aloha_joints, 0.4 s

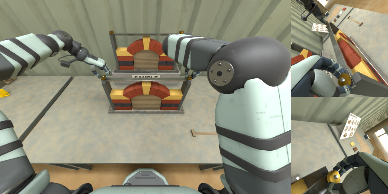R joints 143 -10 14 70 69 -50 28, 563 -237 289, -1 0 -100, 26 -96 0, 24, tips 13 21 105, 20 57 106, 5 57 105, -9 36 47. L joints 141 28 19 68 -8 -71 -75, 565 229 289, 1 0 -100, -19 98 0, 23, tips 12 -22 104, 20 -59 105, 5 -58 105, -8 -36 47. Torso joints 722. Base. Head 0 48. Camera 136 1 603, 67 0 -75, 0 -100 0
[2.461, 0.496, 0.339, 1.188, -0.142, -1.237, -1.310, 0.29, 0.012, -0.022, 0.104, 0.020, -0.059, 0.105, 0.005, -0.058, 0.105, -0.008, -0.036, 0.047, 2.492, -0.177, 0.236, 1.216, 1.208, -0.869, 0.496, 0.29, 0.013, 0.021, 0.105, 0.020, 0.057, 0.106, 0.005, 0.057, 0.105, -0.009, 0.036, 0.047, 0.722, 0.000, 0.000, 0.000, -0.001, 0.836]

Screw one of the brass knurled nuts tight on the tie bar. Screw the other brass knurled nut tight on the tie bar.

[2.397, 0.491, 0.375, 1.089, -0.209, -1.375, -1.362, 0.34, 0.011, -0.019, 0.104, 0.020, -0.060, 0.105, 0.005, -0.061, 0.105, -0.008, -0.035, 0.048, 2.433, -0.250, 0.142, 1.105, 1.278, -0.995, 0.495, 0.34, 0.013, 0.019, 0.105, 0.020, 0.060, 0.106, 0.005, 0.060, 0.105, -0.009, 0.036, 0.047, 0.722, 0.000, 0.000, 0.000, -0.001, 0.836]
